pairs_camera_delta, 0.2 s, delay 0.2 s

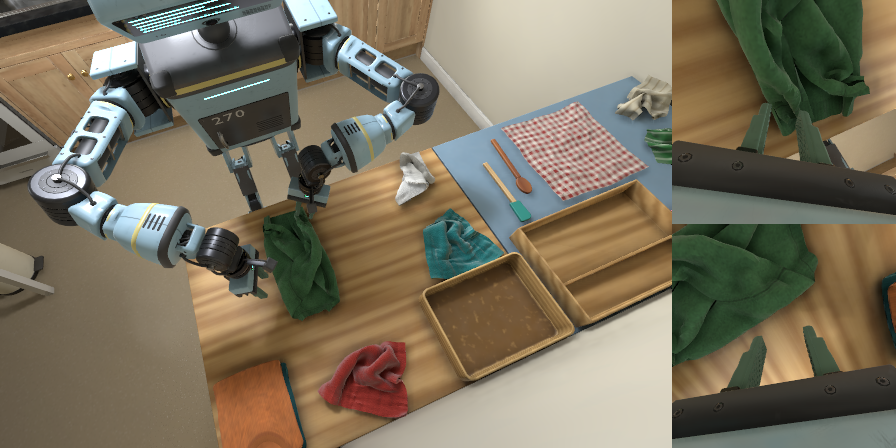R -191 159 825, 25 51 82, 8 83 -55, 44. L -95 -34 966, -20 57 80, -97 -23 -8, 30. Base. Camera 1704, -5 -47 -88

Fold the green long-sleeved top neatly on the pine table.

R: position x=+0 y=+0 z=+0 rotation rx=+0.1 ry=+0.0 rz=+0.0 | L: position x=+31 y=+13 z=-33 rotation rx=-3.5 ry=+10.0 rz=+9.1 | base forward=+0 left=+0 turn_left=+0.0
